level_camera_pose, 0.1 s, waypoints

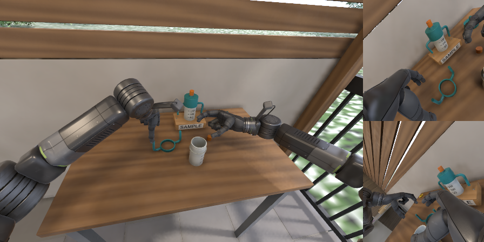R 109 334 398, -88 18 -43, -45 -7 89, 78, tips 15 0 124, 24 93 125, 6 93 125, -10 40 66, -21 39 60. L -88 364 396, 0 100 0, 0 0 -100, 77, tips 15 0 125, 24 -93 126, 6 -93 125, -10 -40 66, -21 -39 60. Camera 487, 3 62 78, 100 -4 0
R527584349412518457455493589078t500500500i500500500m500500500r500500500l500500500 L478591349500600500500500400077t500500500i500500500m500500500r500500500l500500500

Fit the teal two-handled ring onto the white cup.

R527581351411508456456496590078m500499500 L484593353501600500500500400078i500501500r500500499
